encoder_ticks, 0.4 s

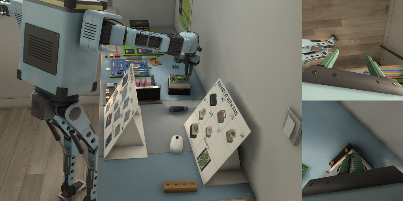R joints 86 48 -87 65 -96 74 -166, 553 -421 76, 0 1 -100, 4 -100 -1, 14. L joints 118 104 -96 142 -87 97 -28, 241 419 263, 0 1 -100, 91 41 1, 82. Torso joints 486. Base. Camera -1086 -1296 1021, 70 49 -53, 58 -81 2
3028,2596,1058,2783,951,2893,163,14,3390,3227,960,3660,1056,3152,1734,82,486,0,0,2048

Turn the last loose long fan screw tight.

3016,2596,1080,2786,934,2901,698,0,3390,3227,960,3660,1056,3152,1734,82,486,0,0,2048
